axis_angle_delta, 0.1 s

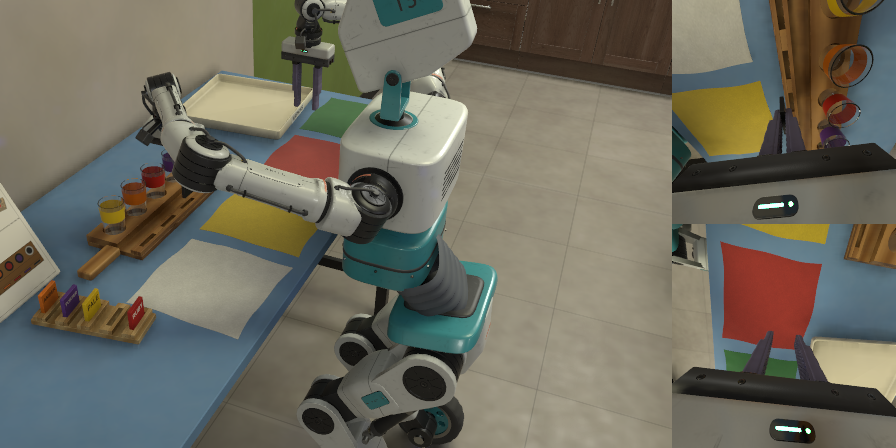R 397 -317 148, 1 0 -100, 100 1 1, 40. L 515 96 96, -1 -25 -97, 100 -1 -1, 7. Base. Camera -295 1360 961, 28 -79 -55, -93 -36 4

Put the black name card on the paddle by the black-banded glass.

right position: 0.0 0.0 0.0; rotation: 0.98 0.19 -0.05 0.1
left position: 0.5 -3.6 -0.2; rotation: -0.68 -0.71 0.17 0.3; gripper: 0.0
base: 0.0 0.0 0.0
